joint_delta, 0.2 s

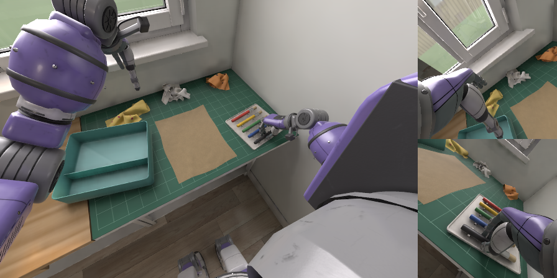R joints -2 39 15 92 57 -53 -29, 368 -425 19, 0 0 -100, 98 21 0, 11, tips 15 34 124, 24 59 125, 6 59 125, -10 40 59. L joints 73 7 -43 85 21 -97 42, 582 11 306, 0 0 -100, -100 0 0, 96, tips 15 12 123, 21 -106 124, 4 -106 125, -13 -107 122. Torso joints 518. Base. Head -23 56. Camera 94 -28 601, 51 -22 -83, -40 -92 0

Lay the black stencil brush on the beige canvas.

R497504504510499494508489t501510497i499495498m500495498r500501498
